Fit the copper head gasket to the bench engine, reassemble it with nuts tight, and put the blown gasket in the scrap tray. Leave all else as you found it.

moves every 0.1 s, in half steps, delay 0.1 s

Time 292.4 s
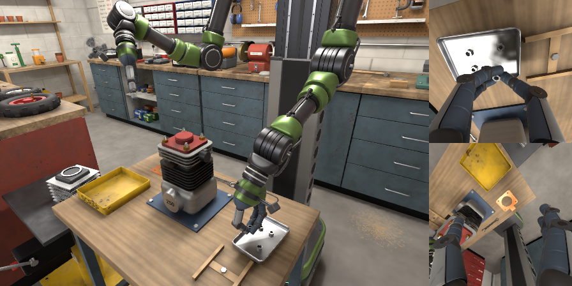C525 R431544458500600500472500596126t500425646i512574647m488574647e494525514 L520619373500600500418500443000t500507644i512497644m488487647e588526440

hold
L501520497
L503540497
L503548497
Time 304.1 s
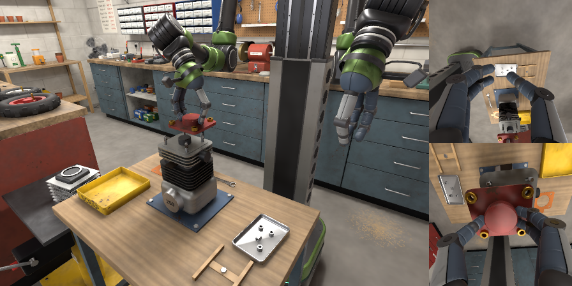C525 R485555419500600500421500561049t500467645i512533646m488532646e508526502 L563544356500600500425500434020t500519645i512481646m488482647e602528440

R609496496
R610498497
R609498496
R609504496
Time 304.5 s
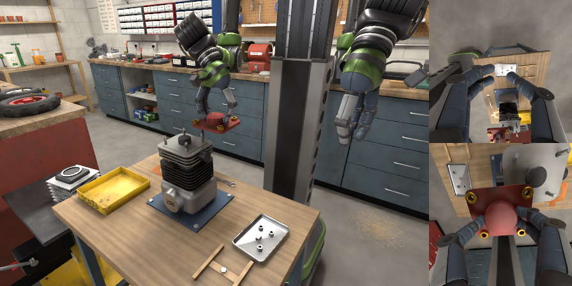C525 R503555418500600500421500561049t500467645i512533646m488532646e514528506 L564544356500600500425500434020t500519645i512481646m488482647e602528440

R607512496
R597534498
R582556500
R565576499
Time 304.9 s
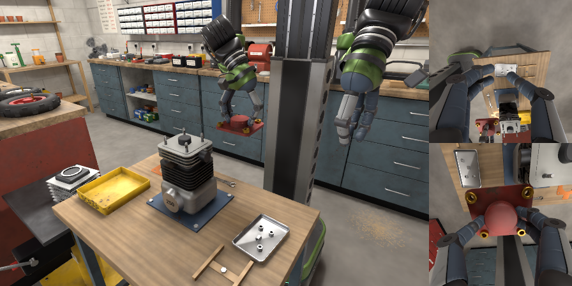C525 R519559417500600500421500561049t500467645i512533646m488532646e519529509 L564544356500600500425500434020t500519645i512481646m488482647e602528440

R548590500
R533598501
R524602501
R519604503
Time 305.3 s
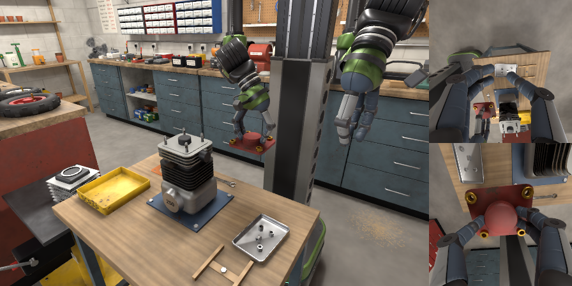C525 R527573416500600500421500561049t500467645i512533646m488532646e521530512 L564544356500600500425500434020t500519645i512481646m488482647e602528440

R516606502
R516604502
R516604502
R516604502
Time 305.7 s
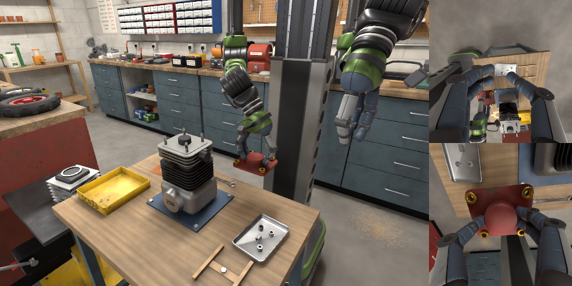C525 R530591416500600500421500561049t500467645i512533646m488532646e522530513 L564544356500600500425500434020t500519645i512481646m488482647e602528440

R514602503
R514596503
R512586502
R510570502
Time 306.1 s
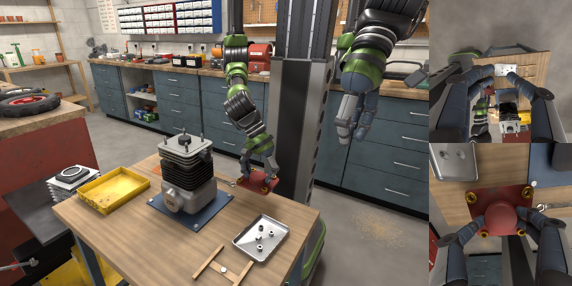C525 R533608416500600500420500561049t500467645i512533646m488532646e522529511 L564544356500600500425500434020t500519645i512481646m488482647e602528440

R507556501
R505534502
hold
hold
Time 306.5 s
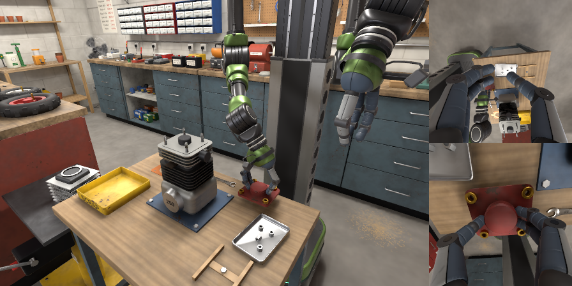C525 R534618416500600500421500561049t500467645i512533646m488532646e522529507 L564544356500600500425500434020t500519645i512481646m488482647e602528440

hold
hold
R500512504498500501500
R500526504
R500536504498498501500
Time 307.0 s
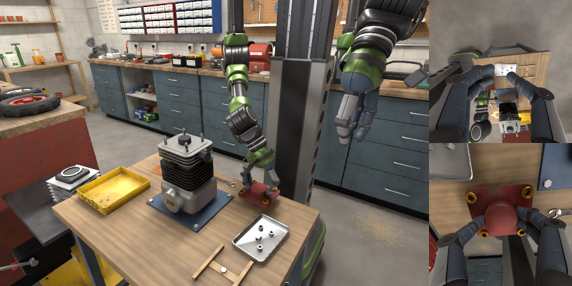C525 R534619416500600500421500561049t500467645i512533646m488532646e522529507 L564544356500600500425500434020t500519645i512481646m488482647e602528440

R499532503
R501524502
R501516502
hold
